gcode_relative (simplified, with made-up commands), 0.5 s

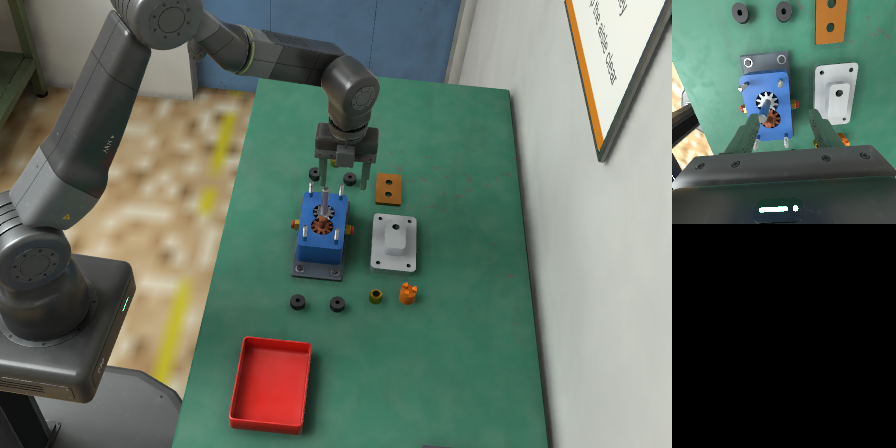R 529 319 150, 1 0 -100, 100 6 1, 66. Base. Camera 591 -696 1175, -4 66 -75, 99 14 6

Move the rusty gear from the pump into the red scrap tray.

G91 G1 X-26.7 Y-37.7 Z-53.2 A0.0 B-0.1 C0.0 S65.6
